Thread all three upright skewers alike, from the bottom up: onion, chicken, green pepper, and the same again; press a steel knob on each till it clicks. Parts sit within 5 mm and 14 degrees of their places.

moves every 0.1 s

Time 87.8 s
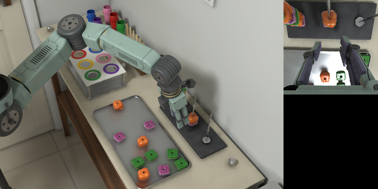C544 R529737465521597512549500413044e444679512

R463508465499496501500
R465509465499496501500
R466510465500496501500
R466511464500496501500
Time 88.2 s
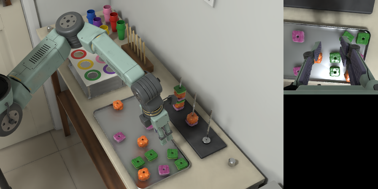C544 R514740450521597514554500416044e443677512

R470509469500497501500
R477507477500498501500
R486504485499498500500
R494502494499499500500
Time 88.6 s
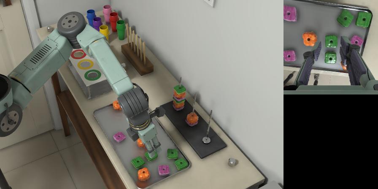C544 R505743441520597514557500418044e446675509

hold
hold
hold
R500509499
